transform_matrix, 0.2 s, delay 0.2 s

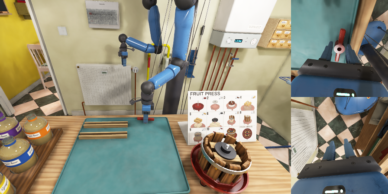R 284 -267 199, 0 0 -100, 0 100 0, 30. L 323 325 37, 0 0 -100, -44 -90 0, 42. Base. Camera 625 925 617, -37 -76 -53, -91 41 5
right matrix: -1.000 0.000 -0.001 0.284 0.000 1.000 0.000 -0.267 0.001 0.000 -1.000 0.199; gripper: 0.030
left matrix: 0.896 -0.444 -0.003 0.323 -0.444 -0.896 -0.001 0.325 -0.002 0.002 -1.000 0.037; gripper: 0.042
base: 0.000 0.000 0.000

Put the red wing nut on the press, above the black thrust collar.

right matrix: -1.000 0.000 -0.001 0.284 0.000 1.000 -0.001 -0.267 0.001 -0.001 -1.000 0.199
left matrix: 0.896 -0.444 -0.002 0.324 -0.444 -0.896 -0.001 0.325 -0.001 0.001 -1.000 0.031; gripper: 0.002
